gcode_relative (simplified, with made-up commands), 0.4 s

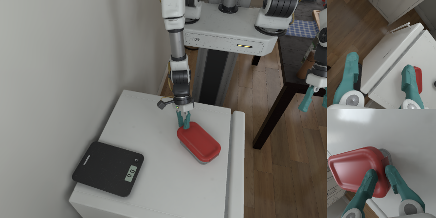R 471 -93 71, 47 21 -86, -55 -69 -47, 13. L 490 274 302, 40 9 -91, 47 -87 12, 72. Camera 1021 -50 798, -64 -14 -76, -23 97 1

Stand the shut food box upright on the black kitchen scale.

T1 G91 G1 X0.7 Y0.0 Z12.0 A0.0 B0.0 C0.0 S0.0
T2 G91 G1 X0.5 Y0.0 Z-0.2
